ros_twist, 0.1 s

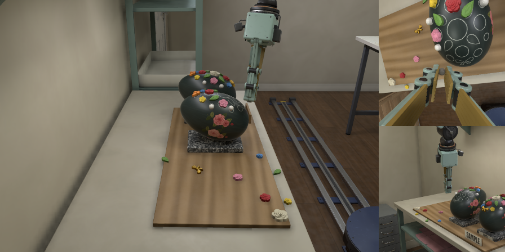R 809 235 1077, 14 27 -95, -33 -90 -30, 13. Base. Camera 965 1257 1446, 4 -90 -43, -100 -4 -1

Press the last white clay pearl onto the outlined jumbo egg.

twist: {linear: {x: 0.021, y: -0.184, z: 0.049}, angular: {x: 0.63, y: -0.25, z: -0.15}}
gripper: {position: 0.010}
cmd_vel: {linear: {x: 0.000, y: 0.000}, angular: {z: 0.00}}
